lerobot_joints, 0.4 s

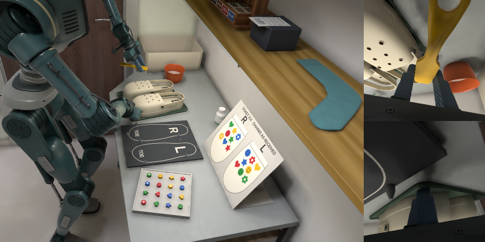R joints 44 13 -108 86 -164 25 -144, 300 122 19, 17 67 -72, -97 25 0, 0. L joints 46 91 -104 123 4 -33 72, 300 401 118, 50 1 -87, 21 97 13, 29. Torso joints 456. Base. Camera 453 -982 868, 5 79 -61, 99 2 10
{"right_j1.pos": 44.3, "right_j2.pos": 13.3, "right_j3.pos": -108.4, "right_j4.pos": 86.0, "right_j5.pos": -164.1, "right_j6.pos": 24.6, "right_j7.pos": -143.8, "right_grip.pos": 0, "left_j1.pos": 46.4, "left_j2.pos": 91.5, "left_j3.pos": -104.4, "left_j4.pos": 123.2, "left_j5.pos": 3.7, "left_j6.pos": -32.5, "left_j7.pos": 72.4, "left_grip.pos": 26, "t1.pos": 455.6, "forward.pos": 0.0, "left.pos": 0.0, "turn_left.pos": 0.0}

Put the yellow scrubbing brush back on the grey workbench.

{"right_j1.pos": 44.2, "right_j2.pos": 12.9, "right_j3.pos": -109.0, "right_j4.pos": 84.8, "right_j5.pos": -163.6, "right_j6.pos": 24.7, "right_j7.pos": -143.9, "right_grip.pos": 0, "left_j1.pos": 47.7, "left_j2.pos": 87.7, "left_j3.pos": -101.3, "left_j4.pos": 119.3, "left_j5.pos": 11.5, "left_j6.pos": -42.2, "left_j7.pos": 92.6, "left_grip.pos": 0, "t1.pos": 455.2, "forward.pos": -0.1, "left.pos": 0.0, "turn_left.pos": 0.0}
